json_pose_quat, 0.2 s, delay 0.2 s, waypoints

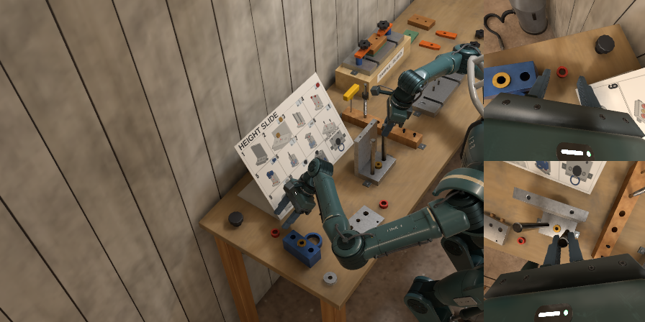R 432 -42 162, 28 17 -94, 51 -86 0, 15. L 554 372 65, 34 59 -73, 86 -51 0, 52. Base. Camera -235 1193 1531, 52 -46 -72, -77 -62 -15
{"right": {"position": [0.432, -0.042, 0.162], "rotation": [0.046, -0.951, -0.261, -0.160], "gripper": 0.015}, "left": {"position": [0.554, 0.372, 0.065], "rotation": [0.182, -0.808, -0.462, -0.316], "gripper": 0.052}, "base": [0.000, 0.000, 0.000]}

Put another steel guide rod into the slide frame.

{"right": {"position": [0.431, -0.042, 0.156], "rotation": [0.045, -0.951, -0.259, -0.164], "gripper": 0.027}, "left": {"position": [0.553, 0.371, 0.065], "rotation": [0.182, -0.809, -0.459, -0.318]}}
